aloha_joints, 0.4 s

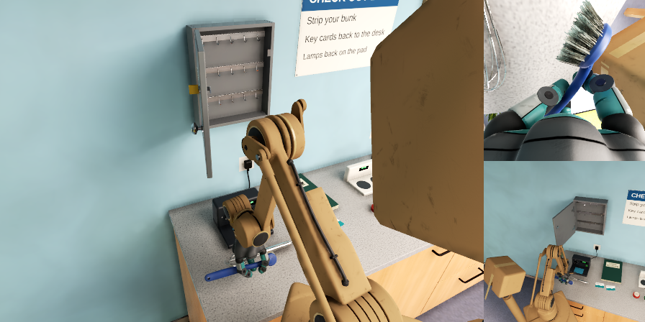R joints 41 51 167 -5 112 -170, 303 -263 92, -34 20 -92, -55 75 36, 14, tips 0 -3 115, 22 13 120, -20 12 118. Torso joints 296. Camera 112 347 919, 30 -79 -54, -93 -36 0
[0.724, 0.894, 2.908, -0.081, 1.963, -2.972, 0.10, 0.000, -0.003, 0.115, 0.022, 0.013, 0.120, -0.020, 0.012, 0.118, 0.296]

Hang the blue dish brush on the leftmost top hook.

[0.740, 0.860, 2.877, -0.072, 1.961, -2.970, 0.08, 0.000, 0.008, 0.107, 0.015, 0.009, 0.117, -0.019, 0.011, 0.118, 0.296]
